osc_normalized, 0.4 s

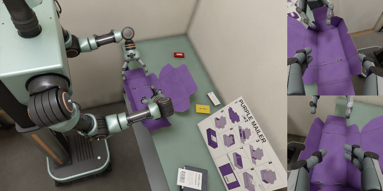R 491 -40 113, -1 69 -72, 97 17 15, 40, tips 0 -30 146, 12 28 146, -12 28 146. L 453 106 110, 1 -77 -64, -96 16 -21, 113, tips 0 66 146, 12 -64 147, -12 -64 147. Base. Camera 192 -572 1136, 23 45 -86, 95 -29 10

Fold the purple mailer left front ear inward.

[0.004, -0.013, -0.416, -0.046, 0.002, 0.030, 0.36, 0.000, 0.000, 0.000, 0.000, 0.000, 0.000, 0.000, 0.000, 0.000, -0.208, 0.029, -0.200, -0.004, 0.015, 0.041, -0.39, 0.000, -0.050, 0.000, 0.000, 0.085, 0.000, 0.000, 0.092, 0.000, 0.000, 0.000, 0.000]
